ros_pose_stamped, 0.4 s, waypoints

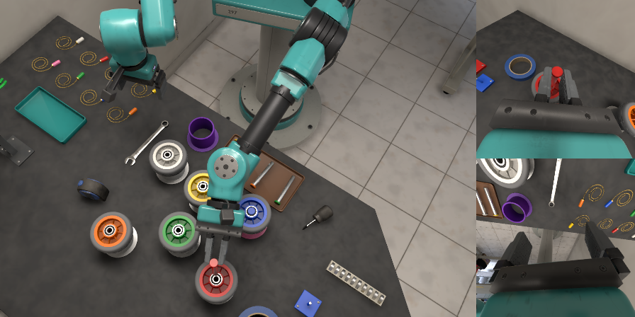R 671 -250 216, 0 0 -100, 0 -100 0, 94. L 1017 39 187, 93 10 -37, 10 -99 0, 17. Camera 1170 122 1032, -41 -10 -91, -26 97 1
right_pose: {position: {x: 0.6712, y: -0.2503, z: 0.2159}, orientation: {x: 1.000, y: 0.000, z: 0.000, w: 0.000}}
right_gripper: {position: 0.0940}
left_pose: {position: {x: 1.0175, y: 0.0387, z: 0.1873}, orientation: {x: -0.825, y: -0.041, z: -0.563, w: 0.031}}
left_gripper: {position: 0.0169}

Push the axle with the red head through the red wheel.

left_pose: {position: {x: 1.0215, y: 0.0417, z: 0.1859}, orientation: {x: -0.827, y: -0.022, z: -0.561, w: 0.018}}
left_gripper: {position: 0.0095}
